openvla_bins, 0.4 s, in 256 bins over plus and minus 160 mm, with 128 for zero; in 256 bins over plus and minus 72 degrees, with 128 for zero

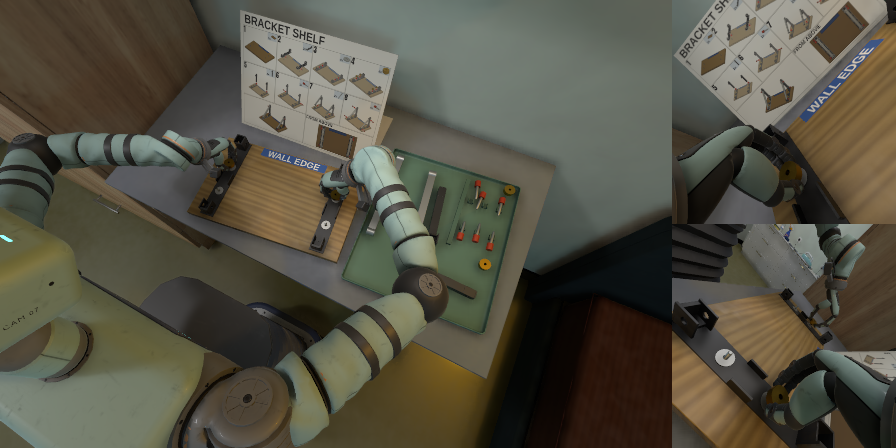R -1 -75 881, 8 37 92, -94 -29 20, 19, tips 13 23 104, 20 54 105, 5 55 105. L -296 -170 937, 6 40 91, -35 87 -36, 19, tips 13 -22 104, 20 -53 106, 5 -54 105. Base. Camera 833, -5 -38 -92

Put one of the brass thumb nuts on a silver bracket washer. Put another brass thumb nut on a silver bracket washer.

129 131 133 128 128 128 12 128 128 128 128 128 128 128 128 128 128 130 133 129 127 128 12 127 128 128 128 128 128 128 128 128 128 128 128
